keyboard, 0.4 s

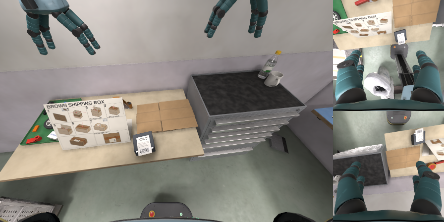R 189 119 404, 0 100 0, -100 0 0, 112, tips 19 -66 131, 19 66 131, -19 66 131, -19 -66 131. L -273 148 362, 0 100 0, 100 0 0, 112, tips 19 66 131, 19 -66 131, -19 -66 131, -19 66 131. Base. Head 0 50. Camera 753, 0 76 65, 100 0 0

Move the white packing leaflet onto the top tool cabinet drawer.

R> d2 s3 L> d2 r1 s2 B 13 7 0.4
